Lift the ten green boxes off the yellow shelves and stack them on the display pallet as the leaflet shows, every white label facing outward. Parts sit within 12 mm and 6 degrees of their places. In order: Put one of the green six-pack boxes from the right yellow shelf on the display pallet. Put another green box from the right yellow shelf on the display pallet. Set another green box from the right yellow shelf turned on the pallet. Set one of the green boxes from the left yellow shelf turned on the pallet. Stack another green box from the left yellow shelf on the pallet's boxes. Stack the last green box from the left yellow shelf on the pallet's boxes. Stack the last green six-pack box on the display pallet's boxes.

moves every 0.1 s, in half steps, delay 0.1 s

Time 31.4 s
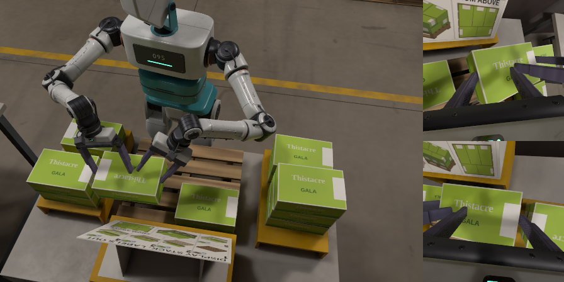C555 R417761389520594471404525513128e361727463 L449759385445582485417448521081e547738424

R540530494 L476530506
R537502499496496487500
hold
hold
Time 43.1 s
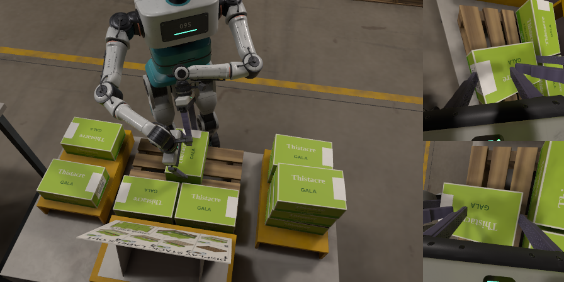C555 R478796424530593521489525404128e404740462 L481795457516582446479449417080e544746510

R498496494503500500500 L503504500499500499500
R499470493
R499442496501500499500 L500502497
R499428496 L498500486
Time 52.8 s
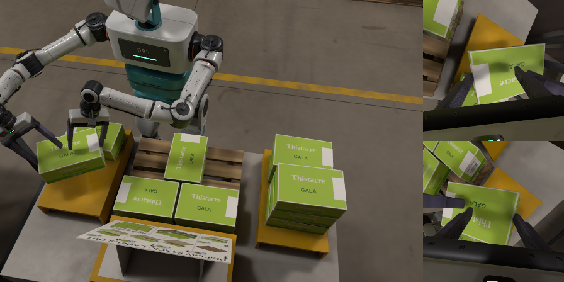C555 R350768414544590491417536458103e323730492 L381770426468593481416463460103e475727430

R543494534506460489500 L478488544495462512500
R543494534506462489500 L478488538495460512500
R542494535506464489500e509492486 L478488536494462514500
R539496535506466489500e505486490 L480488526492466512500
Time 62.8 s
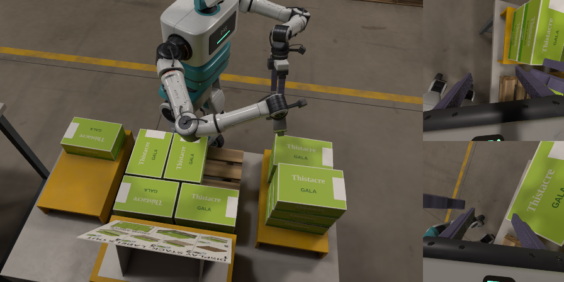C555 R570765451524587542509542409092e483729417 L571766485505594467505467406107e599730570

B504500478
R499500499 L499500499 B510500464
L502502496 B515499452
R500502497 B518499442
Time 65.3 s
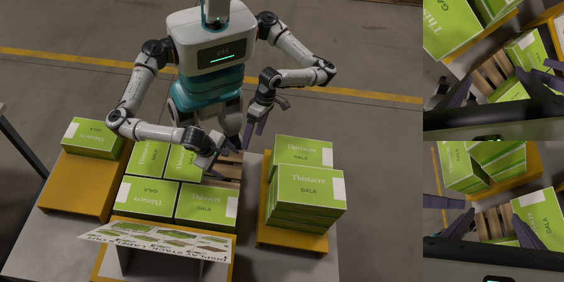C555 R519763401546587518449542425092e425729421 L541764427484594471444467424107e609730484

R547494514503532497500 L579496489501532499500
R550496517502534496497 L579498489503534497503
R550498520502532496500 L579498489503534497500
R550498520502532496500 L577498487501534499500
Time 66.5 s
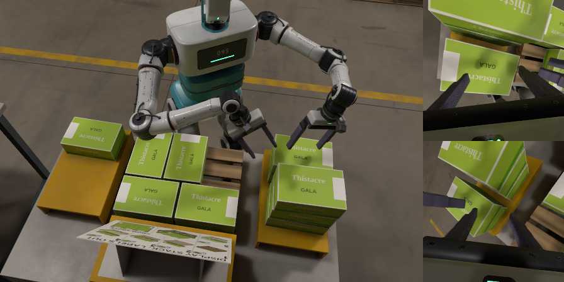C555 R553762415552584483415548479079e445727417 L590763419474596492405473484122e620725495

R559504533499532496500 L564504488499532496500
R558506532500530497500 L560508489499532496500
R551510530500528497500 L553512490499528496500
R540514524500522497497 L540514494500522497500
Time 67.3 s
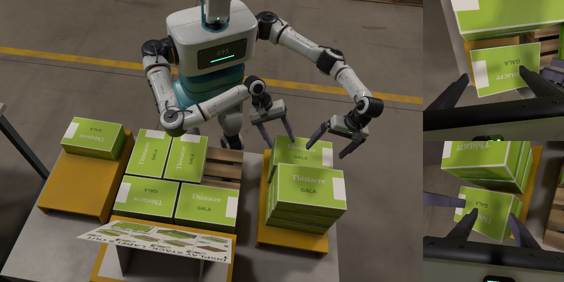C555 R570765425547582467414551505076e470727421 L608766416475597500404475514126e615720489

hold
hold
hold
R500522500 L499524499
R501544499 L499546496
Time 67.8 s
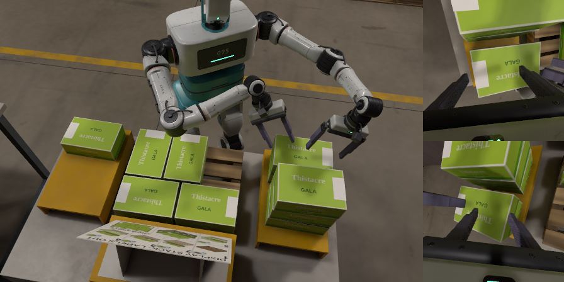C555 R570765425547582467414551505076e470727421 L608767416475597499404475514126e616720489

R503550497 L497550497
R506540498 L492540500
R516520497500500497500 L481520503500502500500
R524502497499500496500 L474504504500502503500
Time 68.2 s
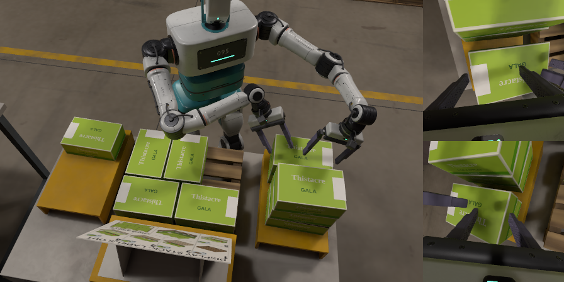C555 R571775424547582468414551505076e469732421 L607776416475597500404475514126e616725490

R526490499500500494500 L471496504501502507500
R524484500500498492500e506492500 L469494504502500509500
R517474501498492489500 L460484506502496509500
R504464499496486487497 L447474510501492510500
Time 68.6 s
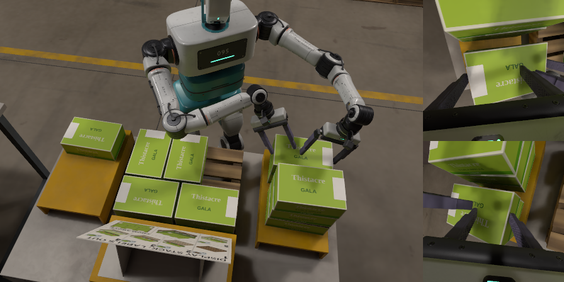C555 R573774424547582468414551506080e471732422 L605776417475597500404475513128e616726490

R486460496498480486500 L431470516499484511500
R473466497498472486500 L418476522499476511500
R466472498498466486500 L411482526499470511500
R463476501499464484500 L406484527499466511500
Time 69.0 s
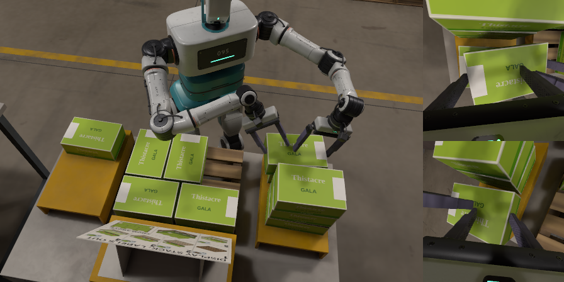C555 R564770423551583476414551491081e461730419 L596772421476597495403476499128e620727495

R463476501501464486506 L404486527501466513500
R463478504501462486500 L404486527498466513500
R467480505501462486500 L402488526498466513500
R467484508502464485500 L402488526498466513500
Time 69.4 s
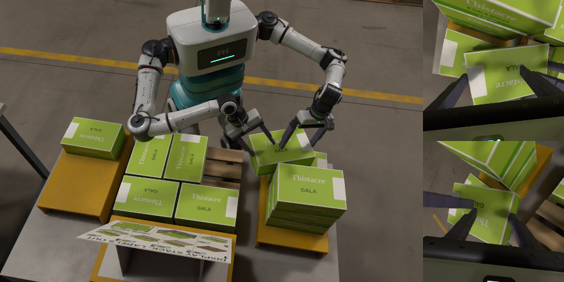C555 R550769422556583490419551470081e442730418 L583771427478597489407476473128e623730501

R468484510504464486500 L402488523495466512500
R469484514505462488500 L404490521495466512500
R471484515505462488500 L404490521495464512500
R471488518505462488500 L404488519495464512500
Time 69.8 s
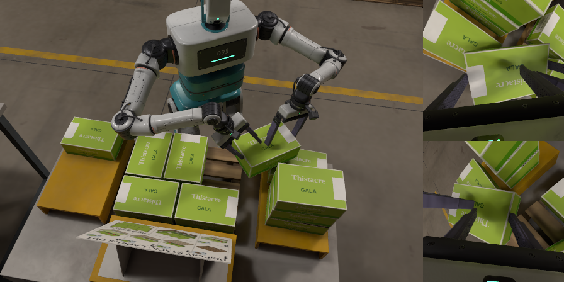C555 R538768420556583505429551451081e429731420 L568771434481597483417476450128e624731502

R470488521505462488500 L404488516494464511500
R470490524508462488500 L406488514492464512500
R472490525509462489500 L407490513491464511500
R474490528509462489500 L410488510492464509500
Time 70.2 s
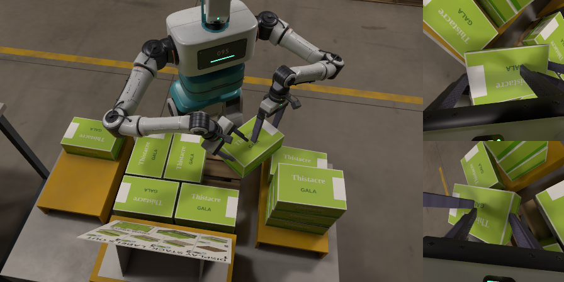C555 R527768420553583519444551435081e421731423 L552771441486597479433475430128e620732497

R478490530509466489500 L419488505492468509500
R485492532510472491500 L432488499490474509500
R500492533509482492500 L455488492490484509500
L475488484490492509500
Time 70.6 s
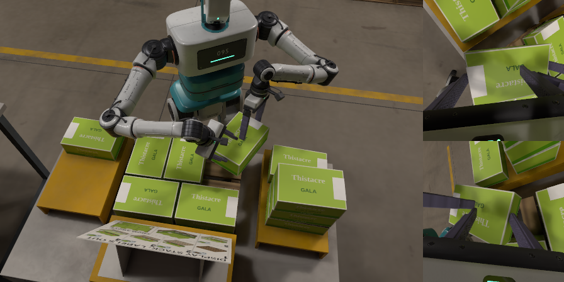C555 R519767420549582529458551425081e418732424 L540771446491597477448476418128e613732487

R518494529512494492500
L486488478
hold
hold
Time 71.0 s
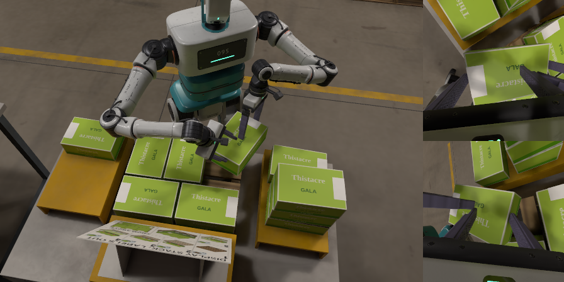C555 R519768420548582530459551424081e418732424 L539771446491597477449476418128e612732487

R517492531 B499500501
B495500510
B489500523
B486500530
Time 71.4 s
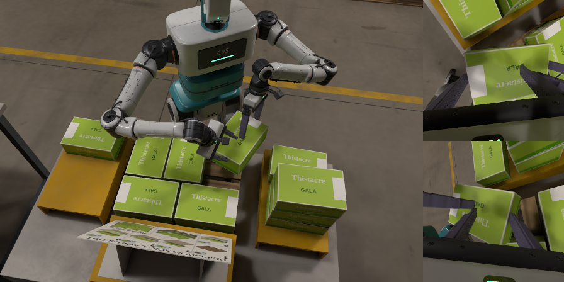C555 R521768421547582531461551424081e419732424 L540771448491597477450476417128e612732488

B489500523
hold
hold
hold
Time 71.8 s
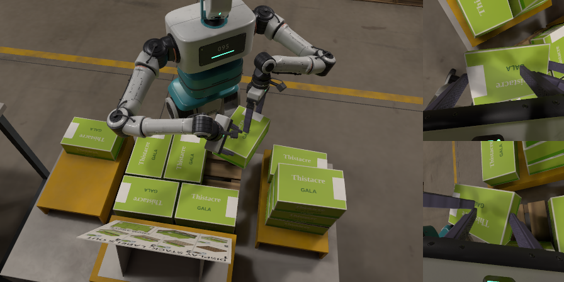C555 R525767427546583533465551421081e424732423 L543771454492597476455475414128e612732500

hold
hold
hold
hold
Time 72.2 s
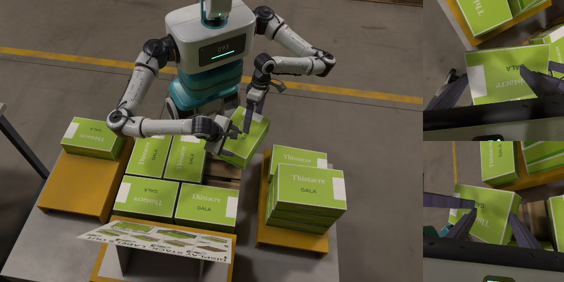C555 R525768426546583533465551422081e424732423 L543771454492597477455476414128e612732499

R509482522512488492500 L475476472488488508500e490478485
R502472509512478492500 L461466465488478508500e479460470
R496476498512470492500 L447468456487472506500e461464457
R491488492510466494500 L440480451487466506500
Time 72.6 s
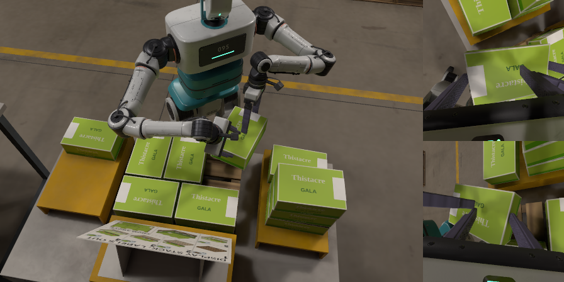C555 R523765423543582537472551419081e426731422 L539768452494597476463476411128e610727496

R489496491510462494500 L438486448487462506500
R488502492510462494500 L438494448488462505500
R492524500512466495500 L449514452488466505500
R495548510513474496500 L461538457486474505500
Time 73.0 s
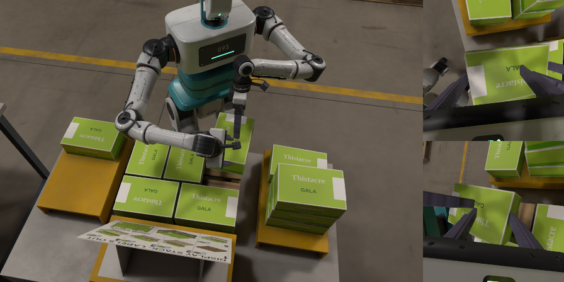C555 R519766415534582546492551414081e432730420 L527769447501597476484476404128e598724485

R502574520513484496500 L478564463486484505500
R504588529 L489578470
R499586535 L490576474
R492574536 L487564474e491548508
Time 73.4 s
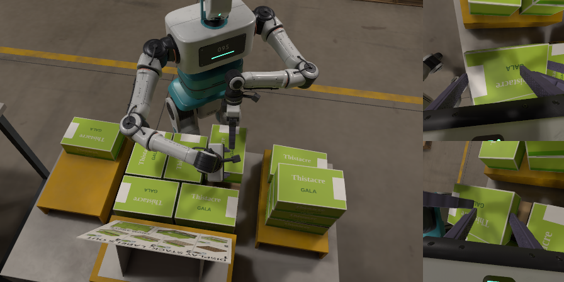C555 R517783413530582548499551414081e435736421 L523785445502597475491475403128e593732484

R494554535 L488546471
R501538531 L492530473
R504522523510496499500 L498512480490498501500
R504514513506498500500 L499500490494500500500
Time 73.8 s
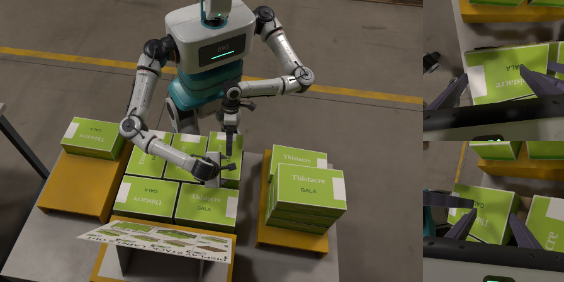C555 R515794413530582548499551414081e433741423 L521796445502597475492475403128e591740485

R501506504504500499500 L499498496497500500500
R500500497504500499500 L500498500
R499474496503500500500 L500498500499500501500
R500442494 L499500496
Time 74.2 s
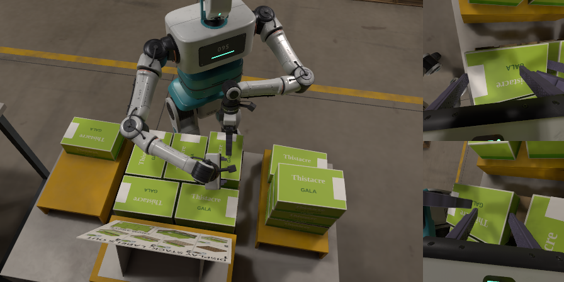C555 R515795412530582549499552414077e433741423 L521797446502597475491476403127e591740485

R499426490 L497500481
R497430484 L495500464
R497442481 L496498453
R498456483 L497498457
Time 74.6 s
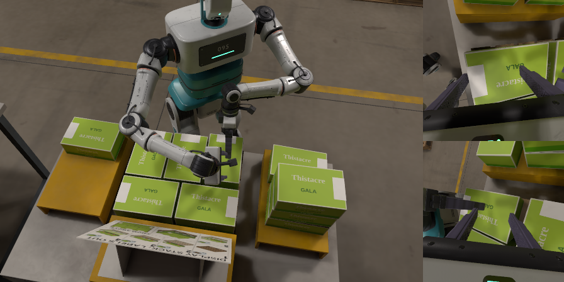C555 R515780410530582549499551414077e434736421 L521797441502597476490476403127e590740484

R499476490 L497498479
R499492496 L499500499
L500500506
hold
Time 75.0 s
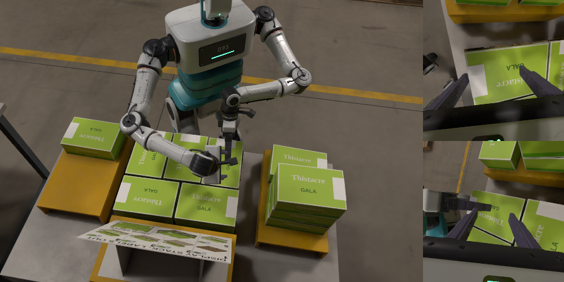C555 R515776408530582549499552414077e436733420 L520797438502597475490475404126e588739483

hold
hold
R501498499 L503476500
R504494499500504500500 L508450500499504499500
R514490498500514503500 L527432497499514496500
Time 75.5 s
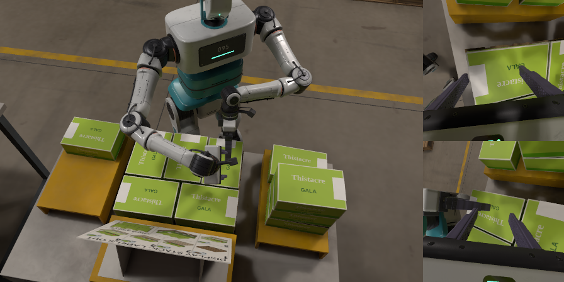C555 R515775408530582549499552414077e436733420 L520795438502597475491475404126e589739483

R524490497500524503500 L547428496499522493500
R533492498500530503500 L561438494499530493500
R536494498501534504500 L571456493498534491500
R538496498501534504500 L574470490496534490500
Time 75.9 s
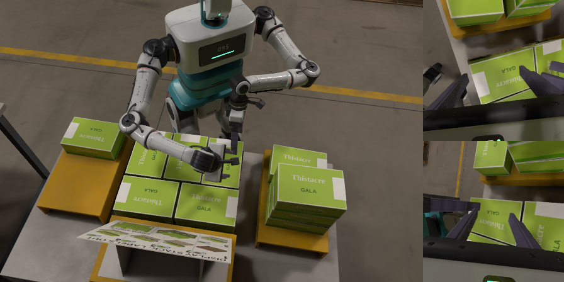C555 R519774407536582544484552416077e435732420 L530780437502596473475475407126e596730485

R538496501503534503500 L573478489496534490500
R537498502503536503500 L570484488496536490500
R535500503503536503500 L572488487495536491500
R538500506504534504500 L572492487493534493500
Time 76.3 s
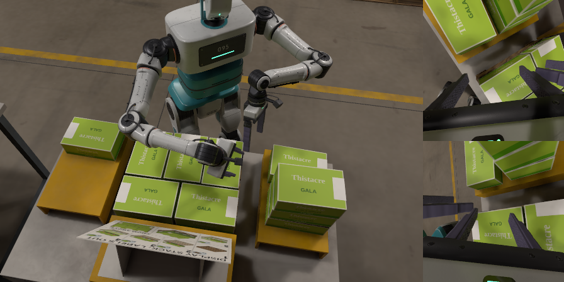C555 R528773407544583534461552424077e434733420 L545775435501595470449475418126e608726493

R538500506504534504500 L572494487493534493500
R538500509503536503500 L569496487493534493500
R536498511503536503500 L567498485493534493500
R538498512504536502500 L567498485493536493500
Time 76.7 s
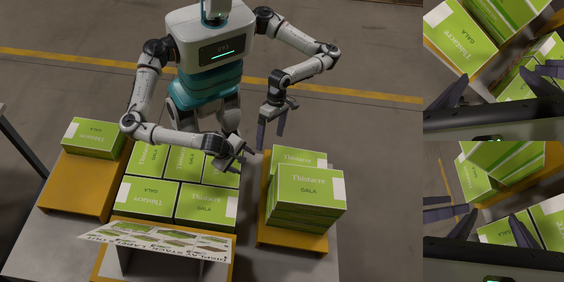C555 R536773409549584524441552438077e435733420 L561774432498594465428474435126e617726504

R539500514504534502500 L569498484492536494500
R540502515504534502500 L566500484490534495500
R542500517504536502500 L565500482490534495500
R541502519504536502500 L565502482490536495500
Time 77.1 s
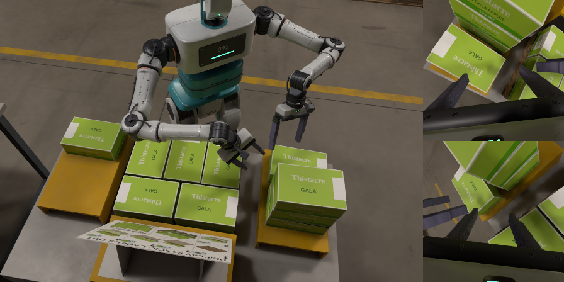C555 R544773412552584513426552458077e438732420 L576773429492592461413475458126e624726515

R541504519506536500500 L565502482490536495500
R543506521506534500500 L562504482489534497500
R546508521504534502500e540492497 L559506482490534498500
R547510523504536502500 L559510482490536498500
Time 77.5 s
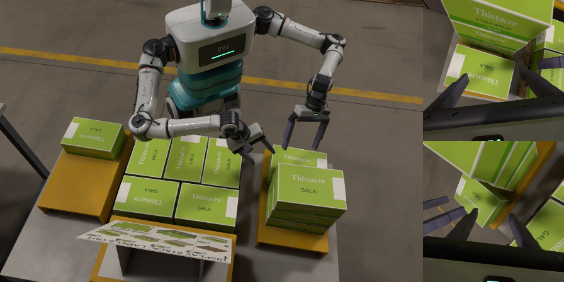C555 R553774416553585502417553481077e444732419 L589774425484589458404475485126e627728522

R548514524506536500500 L561512481489536499500
R550520526506536500500 L559520482489534499500
R548528524504534499500 L555528483489532499500
R540542521504526499500 L541542485492526500500
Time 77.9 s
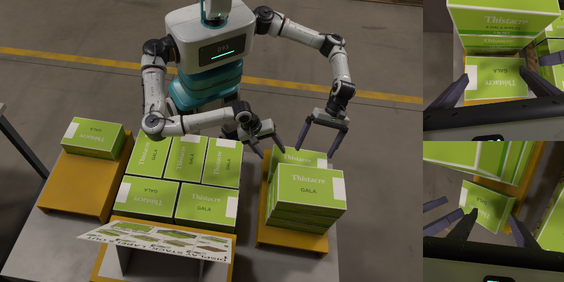C555 R564777421552585491415552506077e455732419 L603777421472586457404475512126e627730524

R526550514501518499500 L526548490494518500500
R511534506 L512534495
R503512503500502500500 L504510499499502499500
L500500500
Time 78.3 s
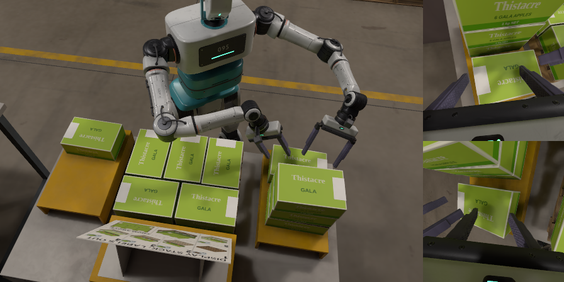C555 R570786424550585485417552519077e463736421 L609786419466584458407476527126e626734522

hold
R500504500 L500504500
R499522499 L500522500
R499542499 L499542501
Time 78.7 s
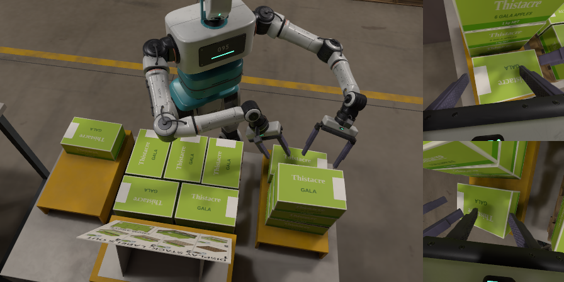C555 R570786425550585485417552519077e463737422 L609786419466584457407476527126e626735522

R503548500 L494548500
R507540499 L492540500
R517518498500500497500 L481522503501502501500
R524500497499500496500 L473506506501502504500
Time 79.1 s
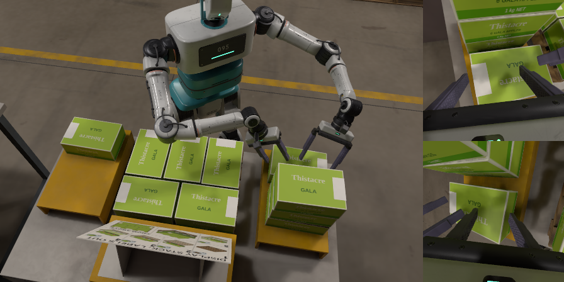C555 R571795424550585485417552519077e463741423 L608795419466584458407476527126e625738522

R526488496499500493500 L468498507502502506500
R524482497499500490500 L467492505502502509500
R524464497 L463476504
R526442496 L463452501
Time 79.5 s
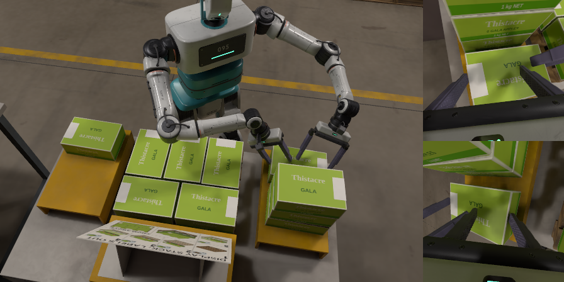C555 R573795424551585486417553519080e464742423 L606796419465584458407475527128e625739523

R527414497496502487500e506464492 L465426499500508508500
R524400497496502487506 L464412502
R524388497498502486500 L464398502
R523382498498504486500 L464392502501508510500
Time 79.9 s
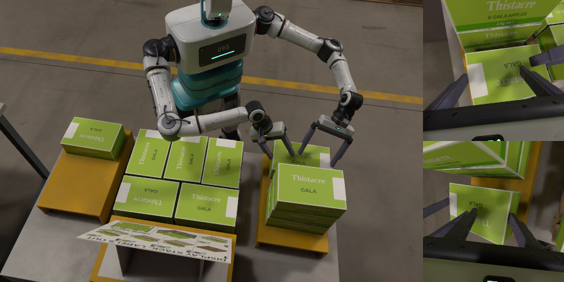C555 R573783424549586486416551519081e466734422 L606783419466584458407476527128e626734523

R523380498497506484500 L463388501501512510500
R523380498495508486500 L463390501501514510500
R521382500496510487500 L462388499499514511500
R523382501498512486500 L462388499499518511500
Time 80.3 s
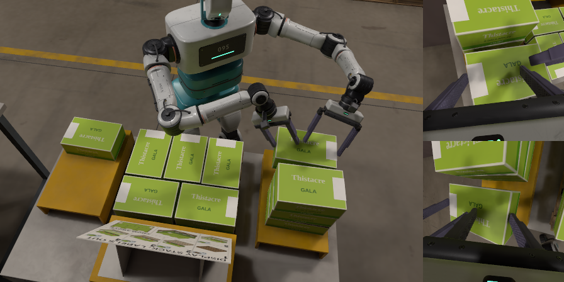C555 R573761424549586485417551522081e469723421 L605761419465585459407476529128e626725519

R521382503497516484500 L460388498501522510500
R518386502495522486500 L456392496501528510500
R518404508495530486500 L455408495501534510500
R519424510495534486500 L454428493501538510500
